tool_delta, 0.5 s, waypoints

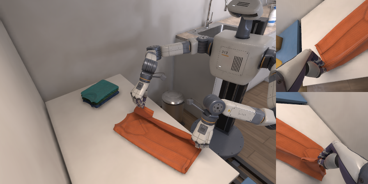R -25 635 731, 3 100 3, -67 5 -74, 0, tips 15 39 125, 22 52 126, 4 49 126, -13 47 122, -27 49 109. L 239 714 528, 18 96 21, 64 -28 72, 0, tips 15 -38 125, 22 -51 126, 4 -48 126, -13 -47 121, -28 -49 109. Base. Camera 1567, -5 59 80, 100 8 0

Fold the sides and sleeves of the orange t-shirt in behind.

R499548519514500500501t502521492i498487495m500494497r500500500l500500500 L500479503482500500500t502480492i498512495m500505497r500500500l500500500
